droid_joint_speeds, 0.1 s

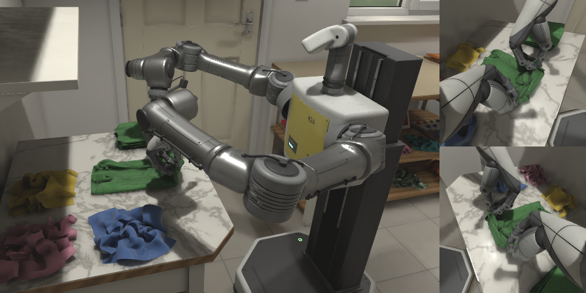R joints 84 63 -66 100 -75 73 -153, 532 -112 873, -41 5 -91, 77 55 -32, 0, tips 18 47 132, 24 62 134, 7 62 134, -12 59 132. L joints 89 49 -68 94 -79 73 -145, 540 5 873, -41 -5 -91, -76 57 31, 0, tips 18 -47 133, 25 -61 135, 6 -62 135, -12 -58 131. Torso joints 478. Base. Camera 739 922 1457, -30 -82 -49, -95 31 5

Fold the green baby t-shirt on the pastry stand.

[0.00, 0.00, 0.00, 0.00, 0.00, 0.00, 0.00, 1.00, 0.000, 0.000, 0.000, 0.000, 0.000, 0.000, 0.000, 0.000, 0.000, 0.000, 0.000, 0.000, 0.00, 0.00, 0.00, 0.00, 0.00, 0.00, 0.00, 1.00, 0.000, 0.000, 0.000, 0.000, 0.000, 0.000, 0.000, 0.000, 0.000, 0.000, 0.000, 0.000, 0.000, 0.000, 0.000, 0.00]
